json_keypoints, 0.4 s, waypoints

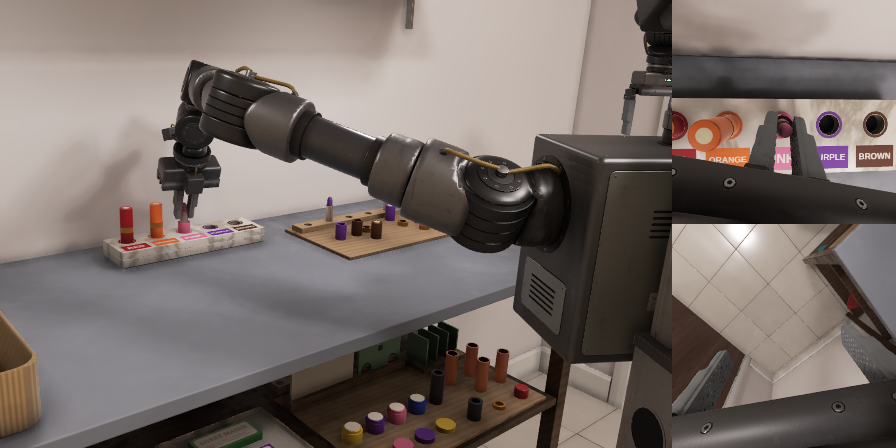R 572 -311 262, 0 0 -100, 0 100 0, 110. L 596 674 74, 39 13 -91, 31 -95 0, 15. Base. Camera -761 623 460, 94 -18 -29, -17 -98 5
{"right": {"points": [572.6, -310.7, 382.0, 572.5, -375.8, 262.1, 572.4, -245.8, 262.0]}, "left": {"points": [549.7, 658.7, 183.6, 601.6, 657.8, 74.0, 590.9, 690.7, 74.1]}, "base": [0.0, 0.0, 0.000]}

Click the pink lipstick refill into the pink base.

{"right": {"points": [571.8, -311.5, 382.9, 571.7, -376.5, 262.9, 571.7, -246.5, 262.9]}, "left": {"points": [549.0, 657.8, 189.1, 598.8, 663.7, 79.6, 592.5, 683.2, 79.6]}, "base": [0.0, 0.0, 0.001]}
